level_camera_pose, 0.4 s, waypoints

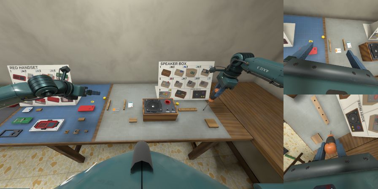R 459 391 432, -3 100 0, 27 1 96, 32. L -297 349 397, 19 71 68, 97 -3 -25, 110. Base. Head 0 43. Camera 567, 0 68 73, 100 0 0
R615598358497600500527501596032 L426587349519571568597497475110 B500500500 E500500

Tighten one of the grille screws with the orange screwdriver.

R615595358498600500527501596022
